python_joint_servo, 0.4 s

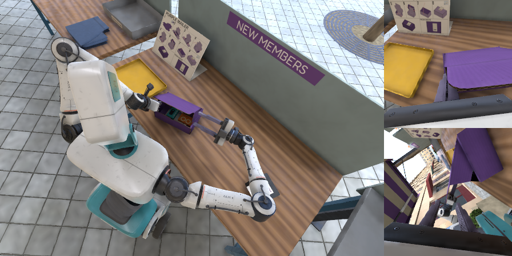R joints 104 76 -117 106 7 62 24, 404 -156 210, 0 100 0, -63 0 -77, 50. L joints 142 24 -129 136 -109 59 116, 443 110 113, 65 0 -76, 2 -100 2, 2. Torso joints 224. Base. Camera -86 -295 986, 48 16 -86, 47 -88 10
right.servo_j([1.819, 1.334, -2.043, 1.856, 0.121, 1.074, 0.416])
right.gripper.move(0.050)
left.servo_j([2.470, 0.414, -2.246, 2.378, -1.897, 1.030, 2.022])
left.gripper.move(0.002)
torso.move(0.224)
base.move(0.000, 0.000, 0.000)

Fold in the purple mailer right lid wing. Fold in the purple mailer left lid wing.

right.servo_j([1.769, 1.218, -1.996, 1.920, 0.186, 0.913, 0.383])
right.gripper.move(0.030)
left.servo_j([2.469, 0.417, -2.247, 2.389, -1.920, 1.034, 2.043])
left.gripper.move(0.014)
